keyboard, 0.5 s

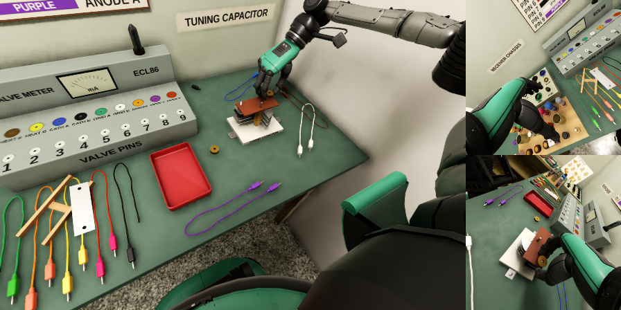R 138 358 489, 2 100 0, -87 1 -49, 27, tips 14 26 124, 24 68 125, 6 68 125, -10 42 57, -22 41 53. L -454 189 -25, 0 100 0, 46 0 -89, 96, tips 15 12 123, 21 -106 124, 4 -106 125, -13 -107 122, -28 -104 102. Base. Head -28 47. Camera 1260, 6 81 58, 100 -7 0

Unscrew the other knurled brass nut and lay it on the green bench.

R> r1 s1 e55 thumb 1 -1 0 middle 1 0 0 ring 0 -1 3 little 0 0 1
